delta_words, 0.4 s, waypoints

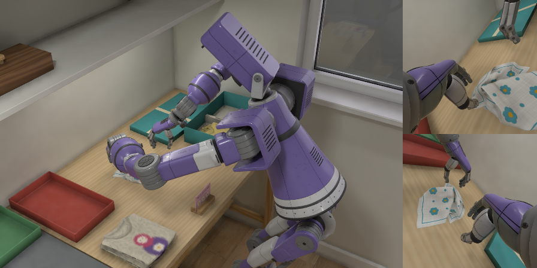R -173 1198 1710, -3 100 0, -99 -3 11, 48, tips 15 15 125, 21 78 125, 4 78 125, -12 79 122. L -343 1225 1615, -3 100 8, 37 8 -92, 46, tips 15 -16 124, 21 -77 125, 4 -77 125, -13 -78 122. Base. Camera 1281, 0 55 83, 100 0 0

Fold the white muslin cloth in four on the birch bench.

R right 10 up 15 away 6 close 1t500500500i500500500m500500500r500500500 L right 10 up 52 near 12 tipnear 1 ccw 9 close 1t500500500i500500501m500500500r500500500
